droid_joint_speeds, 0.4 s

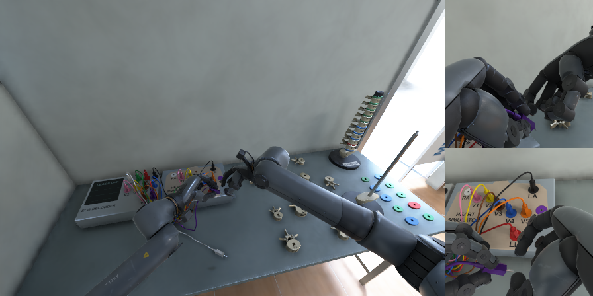R joints 42 42 -49 106 62 -60 73, 563 9 156, -35 61 -71, 92 9 -37, 10, tips 17 28 107, 26 65 109, 6 44 75, -13 40 67. L joints 1 34 -34 119 5 -26 64, 546 46 172, 33 -68 -66, -90 -1 -44, 3, tips 17 -38 122, 25 -59 124, 6 -57 123, -13 -42 57. Torso joints 619. Base. Camera 137 3 668, 80 2 -61, 3 -100 0

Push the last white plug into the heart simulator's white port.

[-0.21, 0.08, -0.13, 0.36, -0.50, -0.07, 0.41, 0.94, 0.000, 0.004, 0.003, 0.000, -0.005, 0.001, 0.000, 0.000, 0.003, 0.000, 0.001, 0.001, 0.62, 0.14, -0.12, -0.09, 0.18, -0.70, 0.09, 1.00, 0.000, 0.000, 0.000, 0.000, 0.003, -0.002, 0.000, 0.003, -0.003, -0.001, -0.004, -0.002, 0.000, 0.000, 0.000, 0.000]
